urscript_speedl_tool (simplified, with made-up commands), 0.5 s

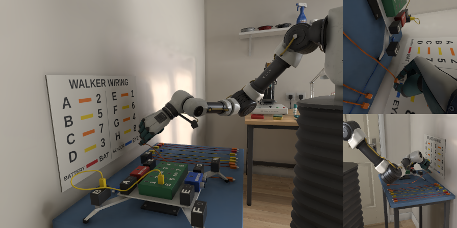R -116 230 757, -62 72 31, -45 0 -89, 1, tips 15 35 124, 16 58 126, 6 45 64, -10 43 57, -22 41 52. Base. Camera 324, -1 16 99, 100 4 0

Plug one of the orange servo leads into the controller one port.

speedl(in_tool([-0.001, 0.001, 0.001, 0.00, 0.00, 0.00]), a=5)
rq_move(255)
set_thumb([-0.001, -0.001, 0.000])
set_index([0.001, 0.001, 0.000])
set_middle([0.000, 0.000, 0.000])
set_ring([0.000, 0.000, 0.000])
set_little([0.000, 0.000, 0.000])
set_base([0.000, 0.000, 0.000])
